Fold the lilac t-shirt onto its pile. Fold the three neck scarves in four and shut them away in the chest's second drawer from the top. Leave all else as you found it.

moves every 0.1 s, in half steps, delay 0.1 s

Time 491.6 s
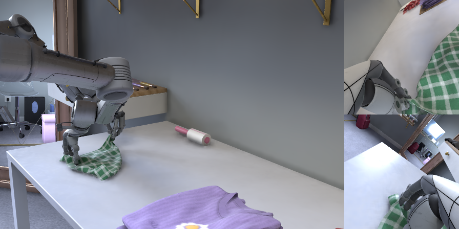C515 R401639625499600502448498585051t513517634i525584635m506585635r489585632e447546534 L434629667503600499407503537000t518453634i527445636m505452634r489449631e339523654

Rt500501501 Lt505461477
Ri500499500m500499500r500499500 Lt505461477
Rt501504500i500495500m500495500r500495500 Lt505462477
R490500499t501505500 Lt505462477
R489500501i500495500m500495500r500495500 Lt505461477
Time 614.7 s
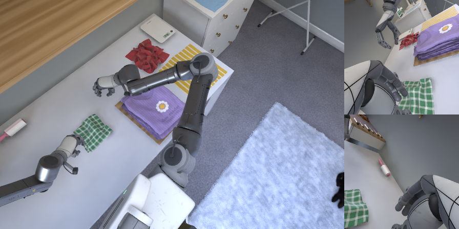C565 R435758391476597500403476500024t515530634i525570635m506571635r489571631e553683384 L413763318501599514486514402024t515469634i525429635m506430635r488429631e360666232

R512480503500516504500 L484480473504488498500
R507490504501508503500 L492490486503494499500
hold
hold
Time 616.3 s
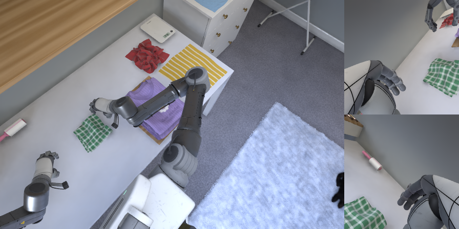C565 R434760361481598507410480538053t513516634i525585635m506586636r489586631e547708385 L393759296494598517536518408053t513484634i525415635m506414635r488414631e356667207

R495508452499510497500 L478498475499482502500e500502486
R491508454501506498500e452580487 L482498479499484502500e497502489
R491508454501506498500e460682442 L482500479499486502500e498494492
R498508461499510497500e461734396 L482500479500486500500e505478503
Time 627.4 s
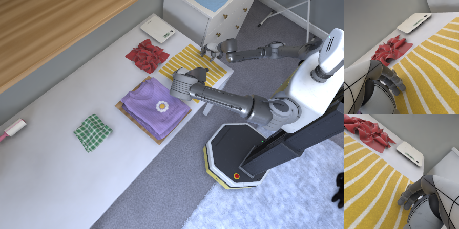C565 R588804499498600501426497567053t513516634i525585635m506586636r489586631e701767487 L544804449498600502573503431053t513484634i525415635m506414635r488414631e538694364

R500520496 L503522495
R502514497 L503516495
R502508497
R502504497
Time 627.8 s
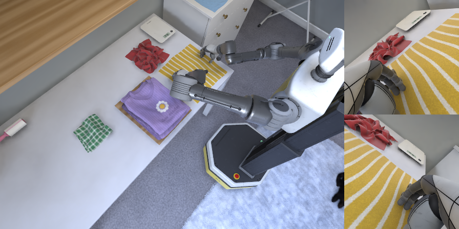C565 R588808499497600501426497567053t513516634i525585635m506586636r489586631e701768486 L544808449498600502573503431053t513484634i525415635m506414635r488414631e539697365

hold
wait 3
R502504497 L503508495
R502506497 L504510493
hold
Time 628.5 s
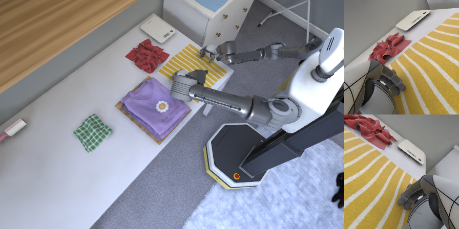C565 R588808498497600501426497567053t513516634i525585635m506586636r489586631e701768486 L544808449498600502573503431053t513484634i525415635m506414635r488414631e539697365

hold
hold
R502504497t501505500i500497500m500496500r500497500 Lt501494500i500503500m500503500r500503500
R502506497t501506500i500495500m500495500r500495500 L501506494t501493500i500505500m500505500r500505500
Rt501506500m500495500r500495500 Li500505500m500505500
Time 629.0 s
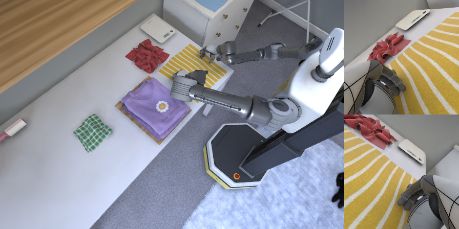C565 R588809498498600501426497567049t513518634i525583635m506583636r489584631e701768486 L544808448498600502573503431049t513481634i525416635m506416635r488415631e539698365

Ri500496500m500495500r500495500 L502506497t501495500i500505500m500505500r500505500
Rt501504500i500496500m500495500r500495500 Lt501496500i500505500m500505500r500505500
Ri500496500m500495500r500495500 L502506497t501495500i500505500m500505500r500505500
Rt501504500i500496500m500495500r500495500 Lt501495500i500505500m500505500r500505500
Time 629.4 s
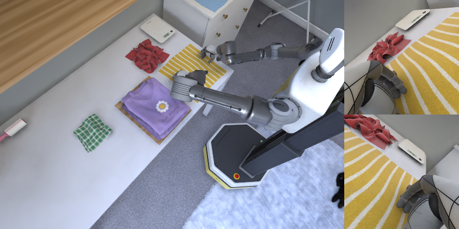C565 R588809498498600501426498567040t514521634i525578635m506577635r489578631e701768486 L544808448499600502573503431038t514477634i525423635m506423635r488422631e539698365

Rt501504500i500496500m500495500r500495500 Lt501495500i500505500m500505500r500504500
Rt501505500i500496500m500495500r500495500 Lt501494500i500505500m500505500r500504500
Rt501505500i500496500m500495500r500495500 Lt501494500i500505500m500505500r500504500
Rt501505500i500496500m500495500r500495500 Lt501493500i500505500m500505500r500504500
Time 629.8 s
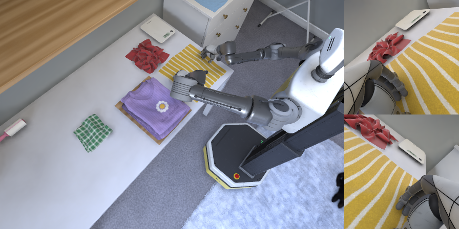C565 R588809498498600501426498567031t514524634i525573635m506570636r489571631e701768486 L544808448499600502573503431028t515473635i525430635m506429635r488427631e539698365

Rt501505500i500496500m500495500r500495500 Lt501493499i500505500m500505500r500504500
Rt501505500i500496500m500495500r500495500 Lt501493499i500505500m500505500r500504500
Rt501506500i500496500m500494500r500495500 Lt501494500i500505500m500505500r500504500
R502506497t501506500i500496500m500494500r500495500 Li500505500m500505500r500504500
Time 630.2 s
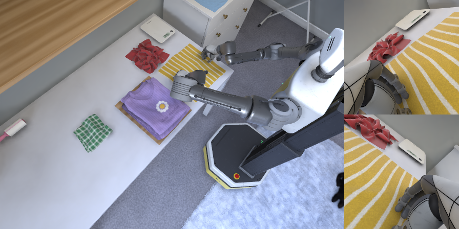C565 R588809498498600501425498567021t515528634i525568635m506564636r489565631e701768486 L544808448498600502573503431015t516466634i525436636m506436635r488432631e539698365

Rt501506500i500496500m500494500r500495500 Lt501495500i500505500m500505500r500505500
Rt501506500i500496500m500494500r500495500 Lt501493500i500506500m500505500r500505500
Rt501506500i500496500m500494499r500495500 Lt501493500i500506500m500505500r500505500
Rt501506500i500496500m500494499r500495500 Lt501493500i500506500m500505500r500505500
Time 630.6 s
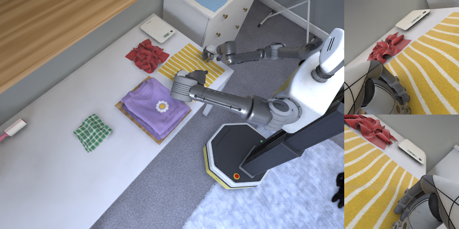C565 R588808498498600501426497567008t516535635i525562635m506556636r489558632e701768486 L544808448498600502573503431004t516462635i525442636m506442635r489438631e539698365

Rt501506500i500495500r500495500 Lt501493500i500506499m500505500r500505500
Rt501506500i500495500r500495500 Lt501493500m500505500r500505500
Rt501506500i500495500 Lt501493499m500501500r500505500
Rt501506500i500495500 Lt502484494i498508497m500504498r500505500
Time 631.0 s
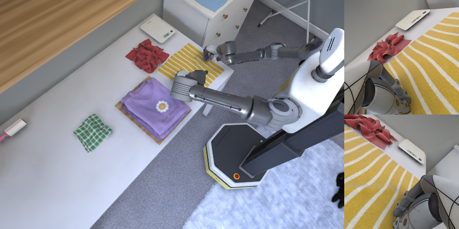C565 R588808498497600501426497567000t517541635i525557635m506552635r489552632e701768486 L544808448498600502573503431000t517458636i526447635m506447636r489445631e539698365

Rt501507499i500495499m500499500 Lt504470487i495515493m499508495
Rt501508499 Lt506459477i492523488m499512493
Rt502514495i498493497m500496498 Lt506458476i491523488m499512493
Rt504530487i495485494m499491496 Lt505463478
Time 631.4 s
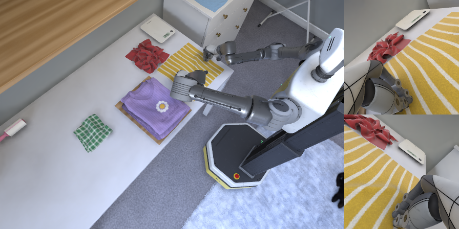C565 R588808498497600501426497567000t517544636i526554635m506552636r489551632e701768486 L544809448498600502573503431000t519447633i528446636m505454632r489449631e539698365

Rt506542477i493478489m499487493 Lt504466479
Rt506541476i495474487m499487493 Lt504466479
R502502497t506540476m500491494 L503502495t504466479i490527487
R502496497t505538477 L503496495t504466479
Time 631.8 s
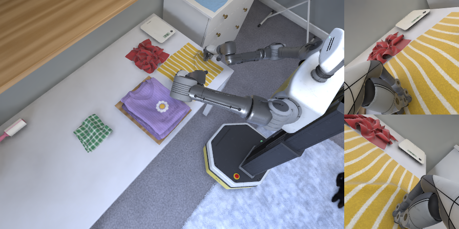C565 R588809498497600501426497567000t518550634i526556636m506544632r489551632e701768486 L544809449498600502573503431000t519447633i527444636m506457630r489449631e539698365

R502490497t505537478 L503490495t504466479
R502482497t505537478 L503486495t504466479
R502480497t505537478 L503482495t504466479e509496527
R502480497t505537478 L503482495t499507502i497501499m501488505r500496500
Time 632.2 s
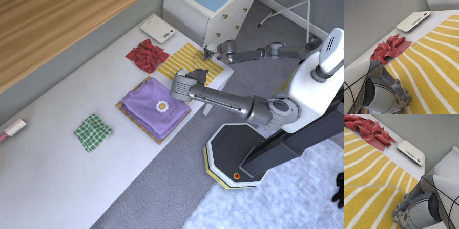C565 R588805498497600501426497567000t519550633i526556636m505543631r489551632e701767486 L544805449498600503573503431000t519446633i528445636m506457630r489449631e538696364

R502480497t499496501i499499499m501512505r500504500 L503482495t498508501i498500500
R500478496 L503482495t499508501i498500500
R499478497 L500482496t500502499i499504499m500494503
R501480498t501504498i498493497m500505502 L503482495t500498499i498506498m500495503
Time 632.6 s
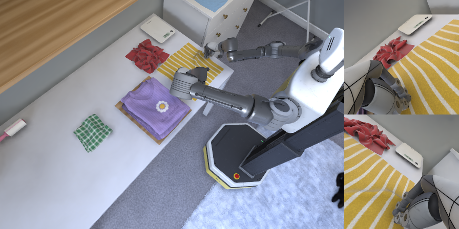C565 R588800498497600501426497567000t518549634i526558637m506548632r489554631e701766487 L544800449498600503573503431000t519450633i527442637m506452632r489445631e538691364

R502482497t501505498 L503486495t500501500i499504499
R502486497t500502499i499494498m500505502 L503490495
R502494497t500499500i499495499m500506503 L503496495i499503499m500495503
hold
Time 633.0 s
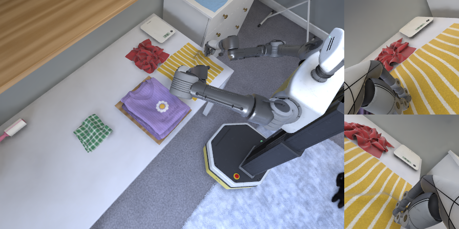C565 R588797498497600501426497567000t518550633i526559636m506548632r489555632e700765489 L544796449498600503573503431000t519451632i527443637m506451632r489445631e538688363

Ri499495499 L501504494
Lt500501499
L503504495m500495502
Rt500499500i499497499 Li500501500
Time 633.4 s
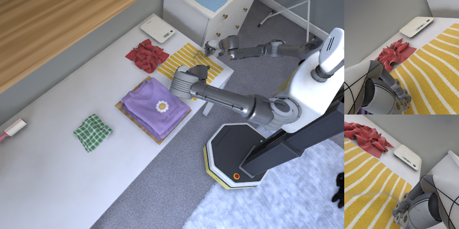C565 R588796498497600501426497567000t518548633i526558637m506549632r489555632e700765489 L544796448498600502573503431000t518452632i527444636m506451633r489445631e538688362

Ri499498499m500506503r500501500 Lt500501500i501497501m499494503r500499500
Rt498489501i502510502m500516505r500511502 L502506497t498511502i503488503m500487504r500489502
R499504497t495470502i503526502m500529505r500528502 Lt495531503i501473503m500468504r500475502
R498504499t494461500i501532500m500538502r500538499 L501506498t493540501i502462501m501460501r500465500e510518532
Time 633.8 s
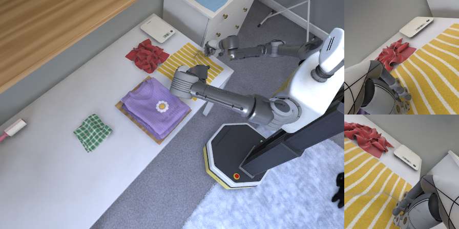C565 R588797498497600501426497567003t517542634i527563638m506560636r489562633e700765489 L544796449498600502573503431005t517459633i528437638m505440637r488438633e538688363

R497504501t495468499i499527498m500531499r500528498 L499508497t495531499i499472499m500471498r500475499e511514535
R499506502i497516497r500514498 L499508497i498481497m500485497e510518532
R500506500r500505499 L498508499498500499500i497490497r500492499e507522526
R498504499t500499500m500502499e460486508 Lt500501500i499490497m501499500
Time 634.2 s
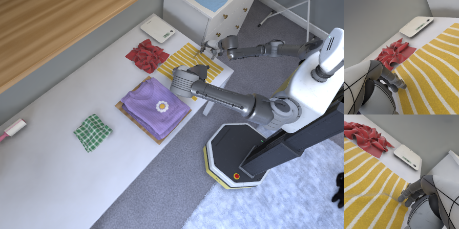C565 R587797499497600501426497567074t511505634i526596636m506596636r489596632e699765489 L543797449498600502573503431074t511495633i527407639m506404636r488408632e538687364

R498504499e458484507 L499506497
R498504499499500497500m501500499 L501508498i500501498
R498506499 L501508498t500499500i499504499
R497504501 L498508499497500501500
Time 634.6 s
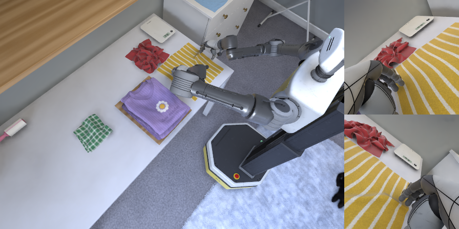C565 R587798500499600501426498567075t511505634i525597636m506597635r489597631e698764490 L542798450499600502573502431077t511496633i526402636m506404636r488403632e538688364

R500504500 L499508497
R500504500 L501508498
R498506499 L501508498
R498506499500498500500 L499508497498500499500
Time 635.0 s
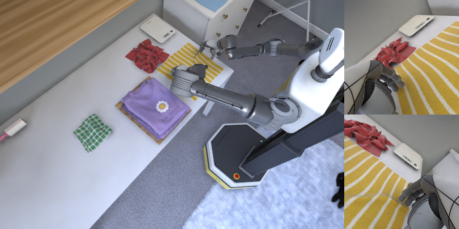C565 R586799500499600501426499567075t511505634i525597636m507597635r489597631e698764490 L542798451499600501573502431076t511495633i525403636m506404636r488403632e539688365

R498504499 L499508497
R497504501 L499506497
R497504501 L499506497
R500506500498500499500 L498508499
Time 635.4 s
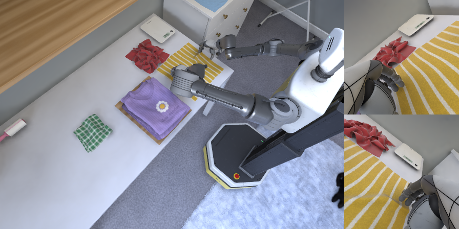C565 R585799501499600501425499566075t511505634i525597636m507597635r489597631e697764490 L541799451500600501572501431076t511495633i525403636m506404636r488403632e539688365

R500506500 L498508499
R498504499 L499508497
R498504499 L499508497
R498504499 L499508497498500499500
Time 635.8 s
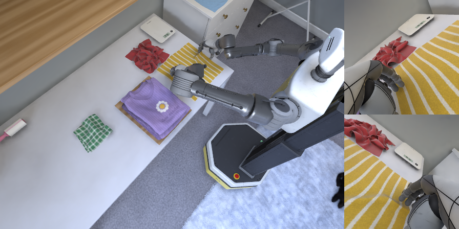C565 R584800502499600500425499566075t511505634i525597636m507597635r489597631e697763490 L540800452500600501572501431076t511495633i525403636m506404636r488403632e539689365

R498504499 L501506498
R498504499 L501506498497500501500
L500506496
R501504498501500498500
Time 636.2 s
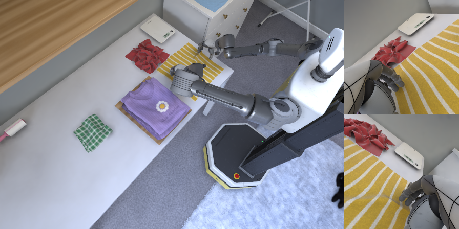C565 R584800502499600500425499566075t511505634i525597636m507597635r489597631e696763490 L540800453500600501572500431076t511495633i525403636m506404636r488403632e539689366

hold
hold
hold
R502506497 L503510495
R500510496 L504514493
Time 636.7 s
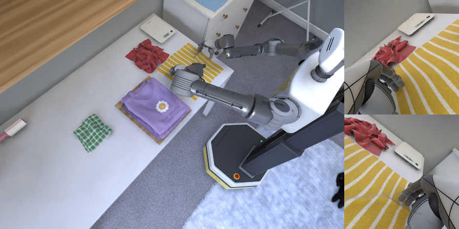C565 R584801502499600500425500566075t511505634i525597636m507597635r489597631e696763490 L540800453500600501572500431076t511495633i525403636m506404636r488403632e539689366

R501516494 L504518493
R501520494 L504522493
R501522494 L507524493
R500522493 L507524493
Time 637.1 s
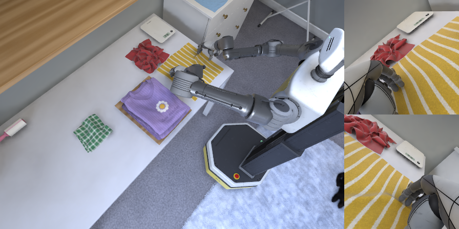C565 R584804502500600500425500566075t511505634i525597636m507597635r489597631e696764489 L540804452500600500573500431076t511495633i525403636m506404636r488403632e539692366

R500522493 L504524493e514538535
R503522492 L505524492e513538532
R503518492 L505520492e513538529
R501512494 L504514493e513534529
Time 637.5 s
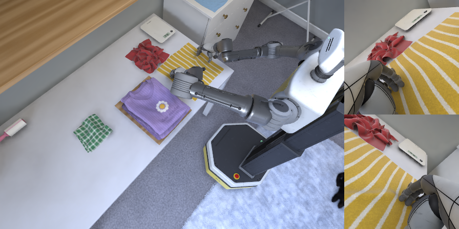C565 R584808501500600500425500567075t511505634i525597636m507597635r489597631e696767487 L541808452500600500572500431076t511495633i525403636m506404636r488403632e539696367

Le513528529
hold
Rm500500501 L501508494
Lm500500499
Rt500502500i499499500m500498501r500498500 Lt501496501i500501500m500502500r500501500
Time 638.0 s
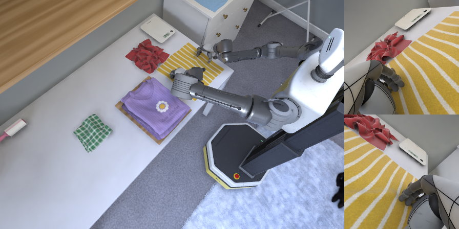C565 R583809501499600500425499567075t511505634i525597636m507597635r489597631e696767486 L541809452500600501572501431076t511495633i525403636m506404636r488403632e539697367

R502506497500500500500t501505500i499496500m500495500r500494500 L503506495500500500500t501493501i500504500m500505500r500505500
Rt501508500i500493500m500492500r500491500 Lt502490501i500507500m500509501r500508500
R502506497500500500500t502511500i500490500m500489500r500490500 L503506492499498502500t502489500i500510500m500511500r500510500
R501506498502498501500t502512500i500489500m500488500r500490500 Lt502490500i500511500m500511500r500510500
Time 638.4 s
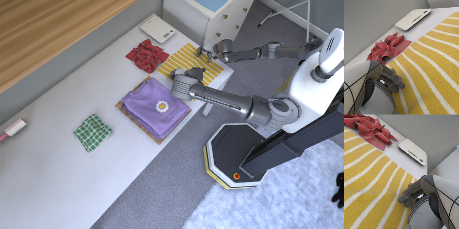C565 R583809501499600500426499567065t512509634i525591636m506591635r489590631e696767486 L541809452500600502573501431062t512487634i525409636m506410636r488409632e539697366

Rt502511500i500489500m500488500r500490500 L503508495501500503500t502491500i500511500m500511500r500511500
R502506497502500501500t502511500i500490500m500494500r500495500 Lt502491500i500510500m500505500r500510500
Rt502510500i500494500m500495500r500495500 Lt501491500i500505500m500505500r500505500
Rt500505499i500495499r500495500 L500508496t500494499i499504499m500503499r500505500
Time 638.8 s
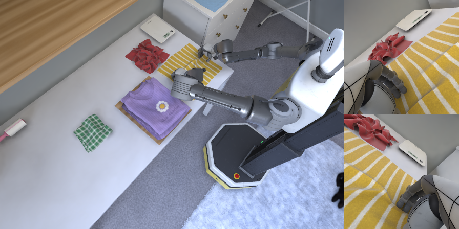C565 R583809501498600501425498566041t514520634i525578636m506578635r489579631e697767486 L541808452499600502573502431042t513480635i525423636m506422636r488423632e539698366

R500508500500500500500t501520496i499487497m500491498r500492500 L500508496497500501500t502477495i499513497m500509498r500506500
Rt503535489i498479493m500488496r500493500 Lt504464488i498521494m500513496r500507500
R501506498498500499500t503534488i498481494m500488496r500494500 L502506497498500499500t503470490i499518495m500511497r500506500
Rt500515495i499490498m500492499r500493500 Lt497515504i501489503m500494502r500496500
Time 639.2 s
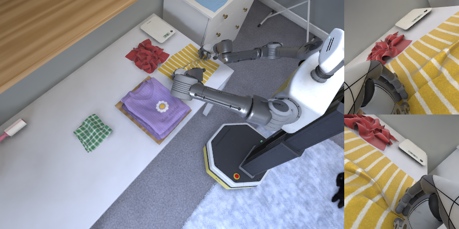C565 R583809501498600501425499567002t518545628i523561631m506567632r489571631e697767486 L541809452499600501573501431000t519452627i523440631m506434633r488430632e539698366

R505502496499500497500t498501500i500495500m500496500r500494500 L501502494498500499500
Rt498496502i500497501m500498501r500494500
Rt498495503i500498501m500498501r500495500 Li500495501
Rt498494503i500500501r500496500 L503506495497500501500
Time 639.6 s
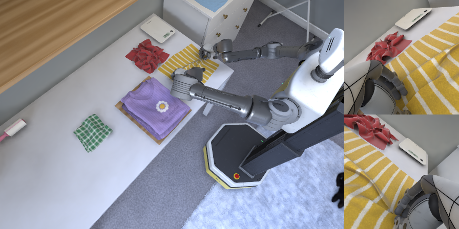C565 R583809501499600500426500567002t518543630i524560633m507564633r489563631e696767486 L541809452500600501573500431030t515472634i525427635m506426635r488425632e539697366

Rt498495502i501501501m500499501r500496500 Li500498500
Rm500499501r500497500 Li501497500m500499500
Rt499496501
Rt499496502i500501501m500500501r500499500
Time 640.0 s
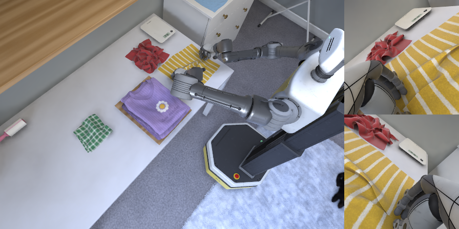C565 R583809501499600500426500567006t517538632i524560634m507561634r489558631e696767486 L541809452500600501573500431032t515473634i525424635m506425635r488425632e539697367

Rr500499500
R502504497t499497501
R502500497m500499501r500498500
R503496495 Li500500501
R503492495502498501500m500499500
R503492495t500501501i501502501m500503500r500502500
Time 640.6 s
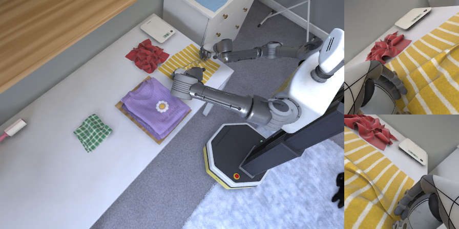C565 R583808501500600500425500567009t516535634i524561635m507561636r489556631e696767487 L541809452500600501573500431032t515473634i525425635m506425635r488425632e539697367

R502496497t500498501i501507501m500508500r500508499
R502500497500500500500t499495500i500510500m500510500r500515500
Rt499492500i500512500m500511500r500517500 Li499499500
Ri500508500
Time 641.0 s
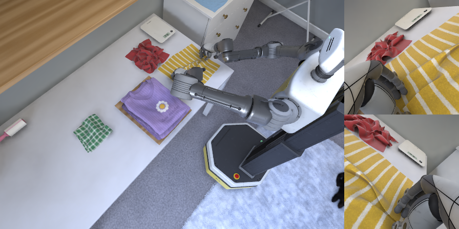C565 R584807500499600500425499566018t516533634i525567636m507568635r489564631e697766487 L541808452500600501573500431032t515473634i525425636m506425635r488425632e539697367

Rt500501500i500499500m500499500r500501500
Rt500499500i500500499m499500500r500500501
R503502495t499496500i500504500m500504500r500504500
R504502493500502500500t499492500i500509500m500509500r500508500 Li501499499
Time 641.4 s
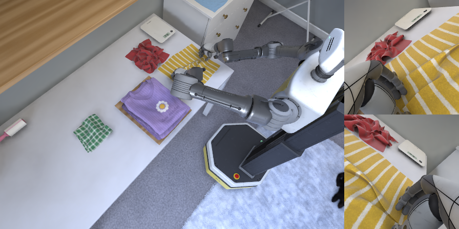C565 R584807500499600500425499566026t515529634i525572635m506572635r489573631e697766487 L541809452500600501573500431032t515473634i524425636m506425635r488425632e539697367

R505502492t498490500i500510500m500510500r500510500
R505502492t498489500i500510500m500510500r500510500
R505502492t498489500i500511500m500511500r500511500
R505502492500502500500t499492500i500508500r500508500 Li500501500
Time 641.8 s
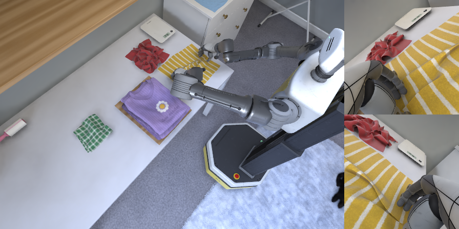C565 R584807500499600500426499567050t513518634i525584635m506584635r489585632e697767486 L541809452500600501573500431033t515473634i525424635m506425635r488425632e539697367

R505502492
R505502492 Li500501501
R505502492503502499500 Lt500501501m500500501
R505502492
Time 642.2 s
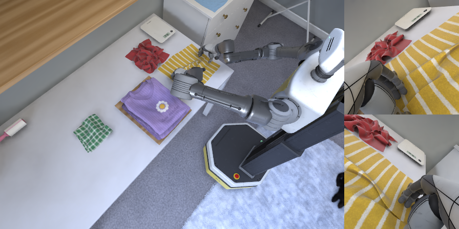C565 R585807498498600500427499568065t512510634i525592635m506592635r489592632e698768486 L541809452500600500573500431032t515473634i525425635m506425635r488425632e539697367

R505502492500502500500
R505502492
R505502492 Lt500500499
R505502492 Lm500500499
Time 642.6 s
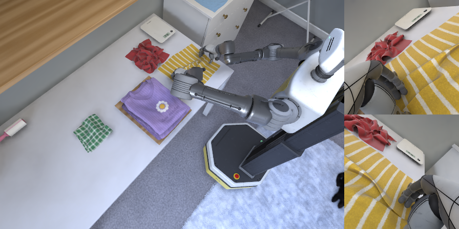C565 R586806497498600500428498569065t512510634i525592635m506592635r489592632e698769485 L541808452500600501573500431032t515474635i525425636m506425636r488425632e539697367

R504502493500502500500
R504502493
R504502493
hold
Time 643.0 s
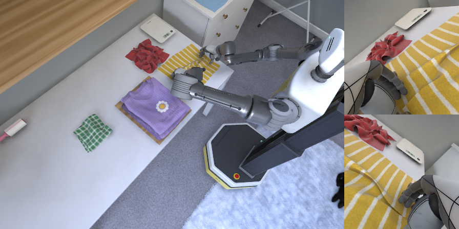C565 R587806496498600500429498570065t512510634i525592635m506592635r489592632e699769484 L541809452500600501573500431032t515473634i525425636m506425635r488425632e539697367

Lm500500501
Li499499499
hold
hold
R502504497
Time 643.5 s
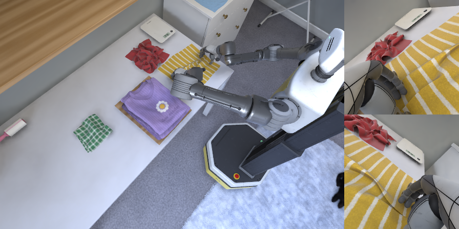C565 R587807496498600500429498570065t512510634i525592635m506592635r489592632e699769484 L541809452500600501573500431032t515474634i524425635m506425635r488425632e539697367

R502506497 Li501501501
R502510497
R500512496e462488505 L503508495499500502500
R500512496
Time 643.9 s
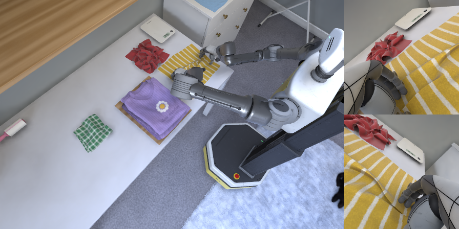C565 R587808496498600500429498570065t512510634i525592635m506592635r489592632e699770484 L541809452500600501573501431032t515473634i525425636m506425635r488425632e539697367

R501510498 L503508495500500500500m500499500
R501510498 L501508494500500500500
R502510497 L503508492i500499500
R504510498503500499500t500500499 Lt500500501
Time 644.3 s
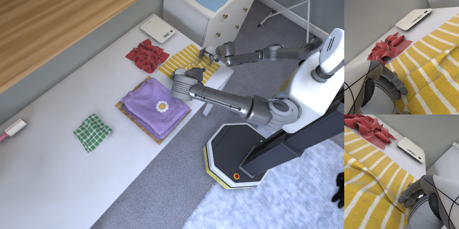C565 R587809496498600500429499570065t512510634i525592635m506592635r489592632e699769484 L541809452499600502573502431032t515473634i525426636m506425635r488425632e539698366

hold
Lt500501501
L502508497499500502500
Rm500501500 Le513522532
Rt500500501 L501510494
